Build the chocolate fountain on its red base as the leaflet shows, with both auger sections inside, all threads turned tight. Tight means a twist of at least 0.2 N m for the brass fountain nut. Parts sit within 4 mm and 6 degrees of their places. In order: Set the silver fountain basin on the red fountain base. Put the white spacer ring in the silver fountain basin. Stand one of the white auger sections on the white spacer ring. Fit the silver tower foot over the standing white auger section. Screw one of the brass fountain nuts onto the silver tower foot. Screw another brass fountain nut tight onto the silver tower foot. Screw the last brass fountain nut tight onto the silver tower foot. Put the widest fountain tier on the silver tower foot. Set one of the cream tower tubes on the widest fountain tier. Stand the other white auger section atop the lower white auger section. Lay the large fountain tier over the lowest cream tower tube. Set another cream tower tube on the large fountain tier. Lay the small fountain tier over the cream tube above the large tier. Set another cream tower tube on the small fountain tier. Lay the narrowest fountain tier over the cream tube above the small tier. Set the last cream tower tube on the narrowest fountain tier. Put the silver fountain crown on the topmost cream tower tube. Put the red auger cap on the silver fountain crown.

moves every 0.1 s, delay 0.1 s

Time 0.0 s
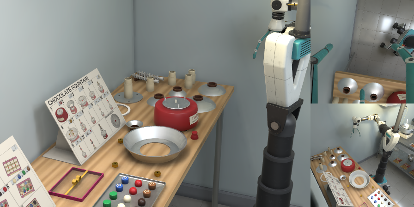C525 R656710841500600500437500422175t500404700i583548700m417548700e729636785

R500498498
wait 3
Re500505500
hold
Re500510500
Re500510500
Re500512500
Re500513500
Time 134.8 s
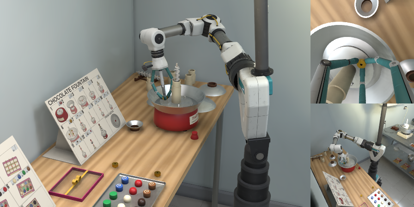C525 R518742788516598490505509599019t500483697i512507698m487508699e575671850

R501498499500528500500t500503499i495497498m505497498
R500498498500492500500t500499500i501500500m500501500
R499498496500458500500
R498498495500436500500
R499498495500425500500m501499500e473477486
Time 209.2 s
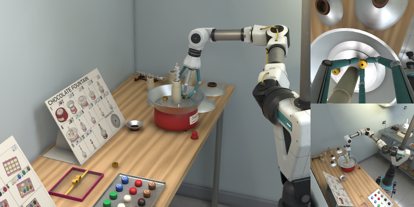C525 R542741792481598495569510429024t500482700i517510700m484508700e642662770

R501499499500507500500
Ri498499499
hold
Ri497499500
R501498500500498500500t500497500i499500500m500500499
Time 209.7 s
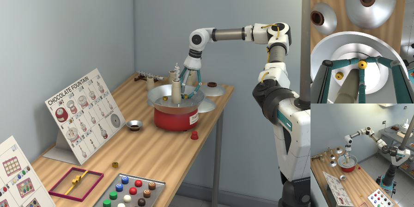C525 R542741792480598498558510419023t500483700i517509700m484508700e643660769

R501498500500490500500t500496500i501501499m499501499
R500499500500479500500
R500499501500459500500m499500499
R500499502500441500500m499501500e482527513
R499499502500427500500i501501501
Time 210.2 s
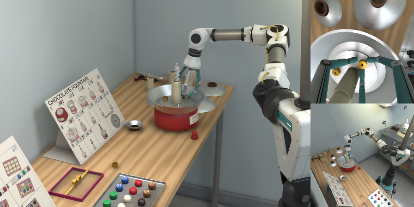C525 R542741793482598493577510437028t500479700i517510699m482509699e642662770

R498499502500422500500
R497498501500426500500
R497498500500439500500t500504500i498498500m502499500e467519510
R500498499500472500500t500504499i496498499m503498499
R502498498500508500500t500509497i488493496m511494497
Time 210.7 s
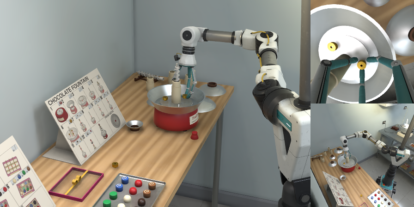C525 R542741793495598481597510523027t500481700i517510700m482510699e632671775

R504498498501542500500t500514495i481489493m519489493
R505498497501564501500t500506498i492496497m511494497e528485491
R504498496500576501500i494498498m509494497e529481489
R504498495500579501500t500503499i494501498m506492497e526477487
R502498495499574501500e517476488
